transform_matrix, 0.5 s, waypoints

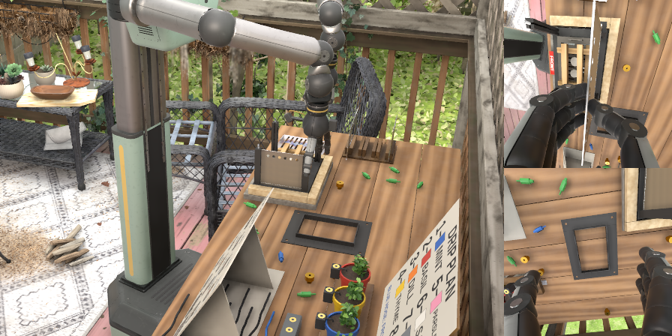R 646 -124 251, -1 1 -100, -21 98 1, 126, tips 0 -74 145, 23 73 147, 0 73 147, -23 73 146. L 520 135 294, -16 -4 -99, 95 26 -16, 0, tips 0 7 144, 23 -7 146, 0 -6 146, -23 -6 146. Base. Camera 1361 -1646 1113, -46 75 -47, 85 53 2
right matrix: -0.977 -0.214 -0.008 0.646 -0.214 0.977 0.006 -0.124 0.007 0.008 -1.000 0.251; gripper: 0.126; thumb: 0.000 -0.074 0.145; index: 0.023 0.073 0.147; middle: 0.000 0.073 0.147; ring: -0.023 0.073 0.146
left matrix: -0.262 0.952 -0.158 0.520 0.965 0.259 -0.036 0.135 0.006 -0.162 -0.987 0.294; gripper: 0.000; thumb: 0.000 0.007 0.144; index: 0.023 -0.007 0.146; middle: 0.000 -0.006 0.146; ring: -0.023 -0.006 0.146
base: 0.000 0.000 0.000

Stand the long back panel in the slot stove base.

right matrix: -0.977 -0.215 -0.009 0.646 -0.215 0.977 0.005 -0.123 0.007 0.007 -1.000 0.251
left matrix: -0.261 0.953 -0.157 0.520 0.965 0.259 -0.036 0.135 0.007 -0.161 -0.987 0.219; thumb: 0.000 -0.021 0.126; index: 0.023 0.009 0.138; middle: 0.000 0.013 0.136; ring: -0.023 0.010 0.138
